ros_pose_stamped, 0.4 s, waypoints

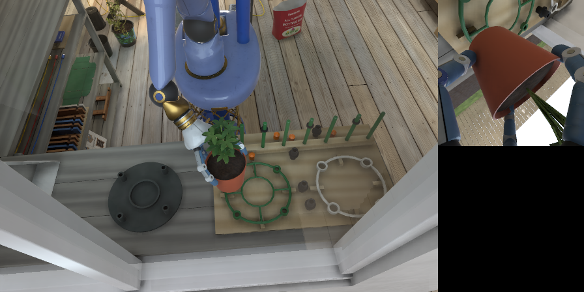R 525 40 168, 52 53 -67, 48 47 74, 109, tips 0 -59 148, 60 31 147, -55 28 147. Base. Camera 920 60 887, -54 -3 -84, 5 100 -7
pose: {position: {x: 0.5252, y: 0.0396, z: 0.1682}, orientation: {x: 0.351, y: 0.844, z: 0.377, w: 0.152}}
gripper: {position: 0.1094}
thumb: {thumb_x: 0.0000, thumb_y: -0.0586, thumb_z: 0.1476}
index: {index_x: 0.0599, index_y: 0.0312, index_z: 0.1471}
middle: {middle_x: -0.0551, middle_y: 0.0281, middle_z: 0.1469}
base: {forward: 0.0000, left: 0.0000, turn_left: 0.000}

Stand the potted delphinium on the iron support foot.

pose: {position: {x: 0.5158, y: -0.1075, z: 0.1693}, orientation: {x: 0.444, y: 0.798, z: 0.359, w: 0.193}}
gripper: {position: 0.0943}
thumb: {thumb_x: 0.0000, thumb_y: -0.0380, thumb_z: 0.1466}
index: {index_x: 0.0189, index_y: 0.0162, index_z: 0.1451}
middle: {middle_x: -0.0133, middle_y: 0.0134, middle_z: 0.1404}
base: {forward: 0.0001, left: -0.0001, turn_left: 0.000}
